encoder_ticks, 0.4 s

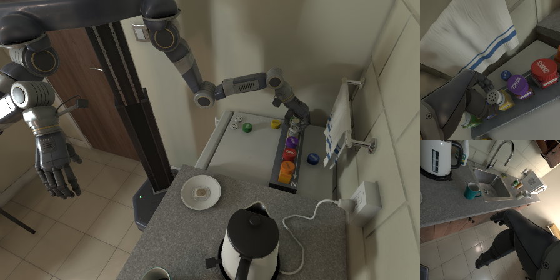R joints 52 63 -78 127 40 -97 58, 425 -158 302, 0 0 -100, 100 0 0, 96, tips 15 -12 123, 21 106 124, 4 106 125, -13 107 122, -28 104 102. L joints 75 27 -17 80 13 -69 -8, 345 645 137, 0 0 -100, -64 -76 0, 33, tips 15 -21 124, 24 -70 126, 6 -69 125, -10 -42 56, -22 -41 52. Torso joints 749. Base. Camera 910 113 791, -68 18 -71, 32 94 -7
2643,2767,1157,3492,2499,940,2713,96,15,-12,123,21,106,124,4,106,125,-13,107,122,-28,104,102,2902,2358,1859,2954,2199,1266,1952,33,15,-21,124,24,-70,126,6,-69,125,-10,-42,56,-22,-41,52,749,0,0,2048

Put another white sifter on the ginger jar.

2643,2767,1157,3492,2499,940,2714,96,15,-12,123,21,106,124,4,106,125,-13,107,122,-28,104,102,2901,2351,1860,2940,2198,1286,1947,18,15,-30,123,23,-64,125,6,-65,124,-11,-42,56,-21,-40,52,749,0,0,2048
